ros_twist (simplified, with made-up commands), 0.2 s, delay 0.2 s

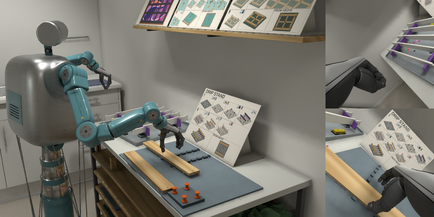R 300 -615 74, 0 0 -100, 98 -22 0, 64, tips 15 7 124, 21 86 125, 4 86 125. L 483 159 212, 0 0 -100, -95 32 0, 0, tips 14 -42 123, 21 -50 125, 4 -49 124. Base. Camera -707 -1643 687, 66 70 -28, 72 -69 -2

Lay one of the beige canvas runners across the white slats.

right_twist: {linear: {x: -0.001, y: -0.004, z: -0.084}, angular: {x: -0.01, y: -0.04, z: 0.00}}
right_gripper: {position: 0.064}
right_thumb: {thumb_x: 0.000, thumb_y: 0.000, thumb_z: 0.000}
right_index: {index_x: 0.000, index_y: 0.000, index_z: 0.000}
right_middle: {middle_x: 0.000, middle_y: 0.000, middle_z: 0.000}
left_twist: {linear: {x: 0.000, y: 0.000, z: 0.000}, angular: {x: 0.00, y: 0.00, z: 0.00}}
left_gripper: {position: 0.000}
left_thumb: {thumb_x: 0.000, thumb_y: 0.000, thumb_z: 0.000}
left_index: {index_x: 0.000, index_y: 0.000, index_z: 0.000}
left_middle: {middle_x: 0.000, middle_y: 0.000, middle_z: 0.000}
cmd_vel: {linear: {x: 0.000, y: 0.000}, angular: {z: 0.00}}
